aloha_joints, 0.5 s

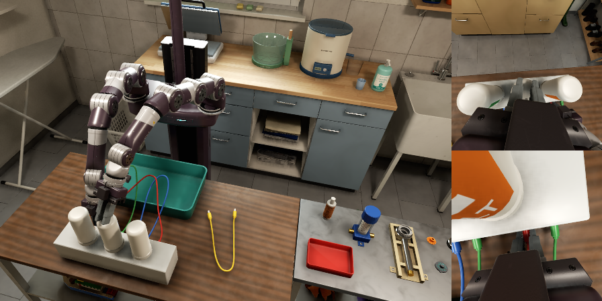R joints -7 73 7 61 -9 18 16, 642 -133 49, 35 -1 -94, -2 -100 1, 14. L joints -16 71 -12 54 -1 29 1, 733 -3 263, 59 -16 -79, -27 -96 0, 19. Torso joints 827. Base. Camera 1282 513 1148, -74 -15 -66, -22 97 3
[-0.278, 1.240, -0.203, 0.937, -0.009, 0.512, 0.010, 0.20, -0.115, 1.281, 0.130, 1.059, -0.164, 0.323, 0.281, 0.15, 0.827, 0.000, 0.000, 0.000]

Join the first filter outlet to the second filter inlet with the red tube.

[-0.279, 1.282, -0.201, 0.897, -0.010, 0.555, 0.008, 0.20, -0.113, 1.287, 0.130, 1.046, -0.171, 0.305, 0.287, 0.00, 0.826, 0.000, 0.000, 0.000]
